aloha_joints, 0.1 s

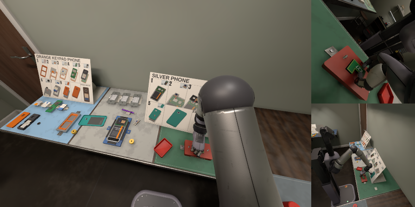R joints 129 -15 -11 103 -158 67 -13, 366 -155 22, 1 3 -100, -100 8 0, 7, tips 14 24 90, 15 51 92, 5 37 59, -8 34 53. Torso joints 716. Base. Camera 130 11 588, 67 11 -73, 15 -99 0
[2.243, -0.256, -0.184, 1.790, -2.751, 1.172, -0.233, 0.09, 0.014, 0.024, 0.090, 0.015, 0.051, 0.092, 0.005, 0.037, 0.059, -0.008, 0.034, 0.053, 0.716, 0.000, 0.000, 0.000]

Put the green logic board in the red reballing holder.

[2.237, -0.256, -0.184, 1.789, -2.749, 1.165, -0.233, 0.07, 0.014, 0.025, 0.089, 0.015, 0.051, 0.091, 0.005, 0.037, 0.059, -0.008, 0.034, 0.053, 0.716, 0.000, 0.000, 0.000]
